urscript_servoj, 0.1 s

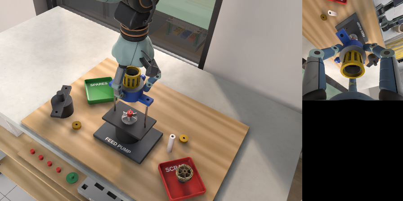R joints 22 13 92 5 65 -136, 445 -170 219, 0 0 -100, -38 92 0, 58, tips 0 -37 146, 33 19 146, -32 18 146. Torso joints 166. Camera -19 -392 689, 67 24 -71, 41 -91 9
servoj([0.3773, 0.2229, 1.6000, 0.0829, 1.1371, -2.3672])
rq_move(151)
set_thumb([0.000, -0.037, 0.146])
set_index([0.033, 0.019, 0.146])
set_middle([-0.032, 0.018, 0.146])
set_torso([0.166])

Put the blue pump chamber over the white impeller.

servoj([0.3725, 0.2445, 1.6498, 0.0839, 1.0577, -2.3683])
rq_move(177)
set_thumb([0.000, -0.026, 0.143])
set_index([0.020, 0.010, 0.142])
set_middle([-0.019, 0.011, 0.142])
